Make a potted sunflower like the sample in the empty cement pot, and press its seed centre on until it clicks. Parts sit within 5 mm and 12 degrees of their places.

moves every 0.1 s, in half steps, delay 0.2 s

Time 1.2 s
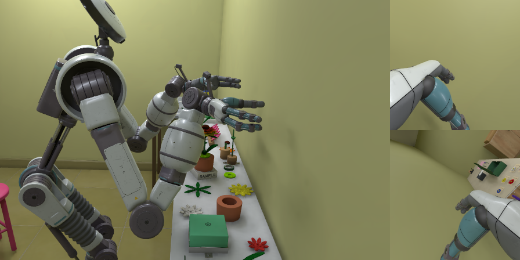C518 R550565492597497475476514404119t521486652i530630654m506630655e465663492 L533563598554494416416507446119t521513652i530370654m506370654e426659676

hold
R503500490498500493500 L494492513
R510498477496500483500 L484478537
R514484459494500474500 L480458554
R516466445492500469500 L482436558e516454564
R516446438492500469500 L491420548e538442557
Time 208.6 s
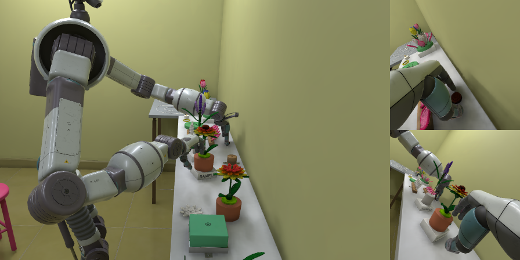C518 R504641574530584546545445570066t521515654i533601655m509601655e416612435 L555668712520598498491500400027t521475653i522410655m509446593e430591706

hold
Lt500495500i501506500
Lt500496500i501506500
Lt500496500i501506500
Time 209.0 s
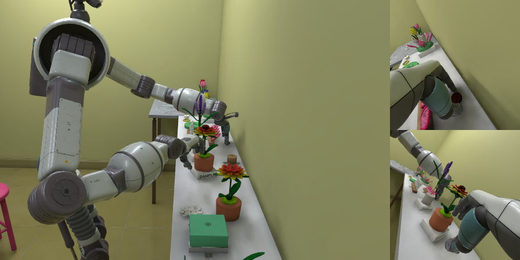C518 R504641574530584546545445570066t521515654i533601655m509601655e416612435 L555667712520598498491500400020t521471653i522415655m509446593e430591706

Lt500496500i501506500
Lt500499499i500502499
Lt500497499i500503499m500500498
Lm500501496
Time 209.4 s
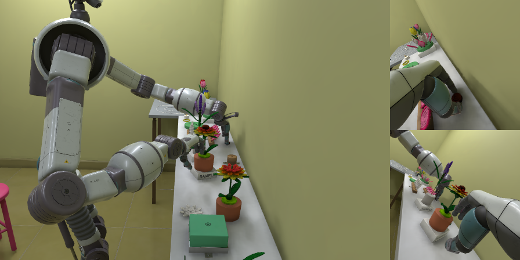C518 R504641574530584546545445570066t521515654i533601655m509601655e416612435 L555667712520598498491500400015t521468653i523419655m509446593e430591706

Lt500495499i500505499
Lm500500496
Lm500500497
Lm500499497
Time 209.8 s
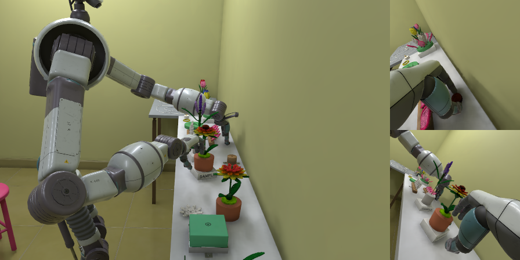C518 R504641574530584546545445570066t521515654i533601655m509601655e416612435 L555667712520598498491500400014t521468653i523421655m509446589e430591706

hold
hold
L500492500
L500482500
L501464498500502500500
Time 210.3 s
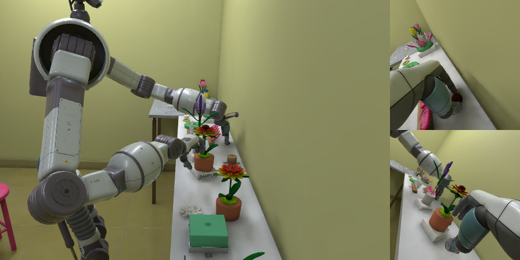C518 R504641574530584546545445570066t521515654i533601655m509601655e416612435 L555667712520598498491500400014t521467653i523421655m509445586e430591706

L500446494500506500500
L500420487500512500500e489468528
L501404477500516500500e491460532
L503400463500518500500e492460528
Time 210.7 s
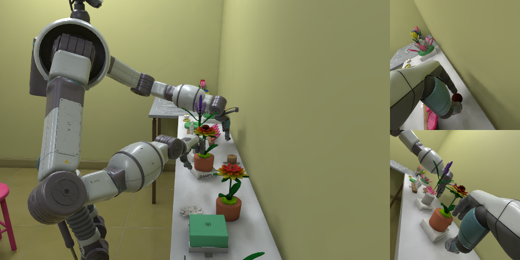C518 R504641574530584546545445570066t521515654i533601655m509601655e416612435 L555660711520598498489500401014t521467653i523421655m509445586e428588708

L502406449499520502500e497466521
L502412436499520502500e501470514
L501420425499520502500e506476508
L502430415500520500500e511482502
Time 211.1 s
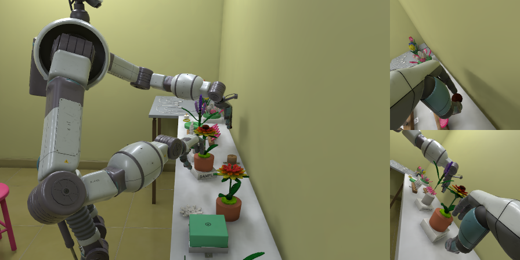C518 R504641574530584546545445570066t521515654i533601655m509601655e416612435 L555637702520598496475501403013t521467653i523421655m509445586e427581714

L501438409500522500500e515484497
L501448403497522500500e519488493
L501452401497520500500e523490488
L499462397499520502500e527494484
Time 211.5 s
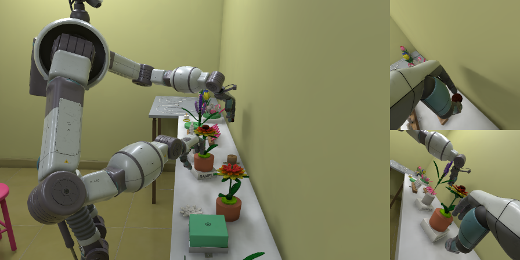C518 R504641574530584546545445570066t521515654i533601655m509601655e416612435 L555623684520598493460501408013t521467653i523421655m509445586e429576715

L498464395500520500500e531496479
L497470392500520500500e534498476
L496474394500520500500e535498475
L497478392499520502500e536500470
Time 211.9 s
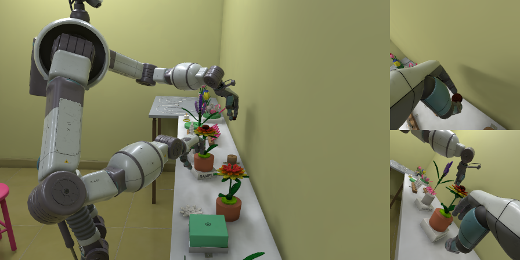C518 R504641574530584546545445570066t521515654i533601655m509601655e416612435 L555615664519598490449501414013t521467653i523421655m509445586e434575712

L494482393499518502500e537502466
L494486390499518502500e538504462
L494486390500518500500e538504462
L493488391500518500500e538504459
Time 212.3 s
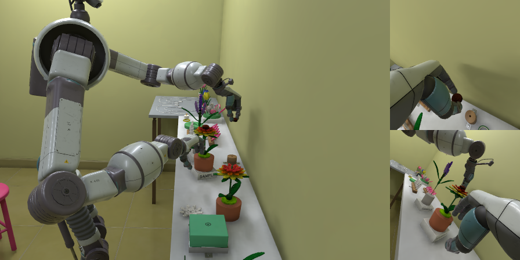C518 R504641574530584546545446571066t521515654i533601655m509601655e416612435 L553610639517598487436501423013t521467653i523421655m509445586e442575705

L490492392499518502500e538504456
L491494390497520500500e537504453
L491496390498520499500e540504450
L489498390500518500500e538506446
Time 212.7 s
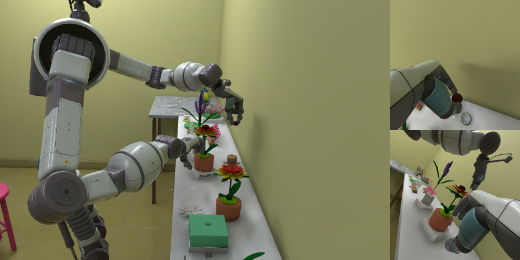C518 R504641574530584546545446571066t521515654i533601655m509601655e416612435 L551608618515598485427501431013t521467653i523421655m509445586e451576696

L489498390499516502500e539506442
L489500390499518502500e538504440
L486504390500518500500e535506441
L486502390498518499500e533504436
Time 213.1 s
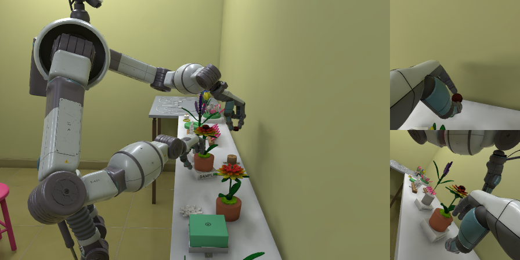C518 R504641574530584546545446571066t521515654i533601655m509601655e416612435 L549607592512598483418500443013t521467653i523421655m509445586e459576685

L486502390498516499500e530504434
L486506390499516502500e530506431
L485508392499518502500e529506430
L483508391500518500500e526504430
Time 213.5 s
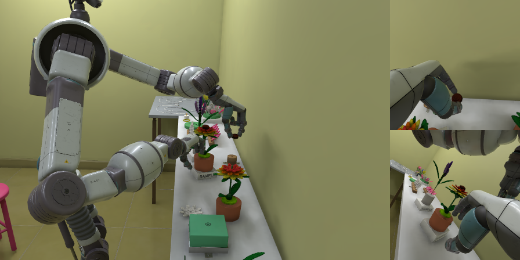C518 R504641574530584546545446571066t521515654i533601655m509601655e416612435 L545608568510598482411501454013t521467653i523421655m509445586e466577671

L485506392500516500500e526502427
L485508392500516500500e522502424
L485512392498516499500e526482433
L485508398498516499500e535440443
